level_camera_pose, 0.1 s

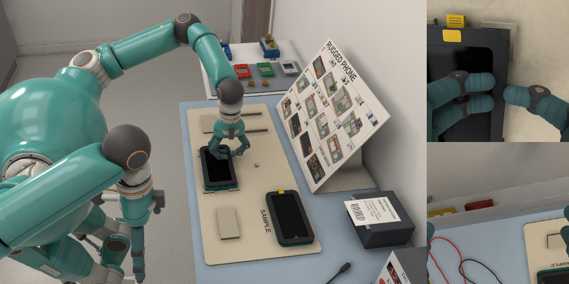R -133 625 430, 0 100 0, 1 0 100, 126, tips 0 -75 146, 12 74 147, -12 74 147. L 40 811 853, -1 100 -1, 99 1 12, 7, tips 0 14 130, 12 -11 130, -12 -11 130. Base. Camera 834, 0 66 75, 100 1 0
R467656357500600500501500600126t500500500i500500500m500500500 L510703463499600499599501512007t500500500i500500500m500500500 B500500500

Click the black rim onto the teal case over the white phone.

L510704463500600499599500512000t500498498i500502500m500503499
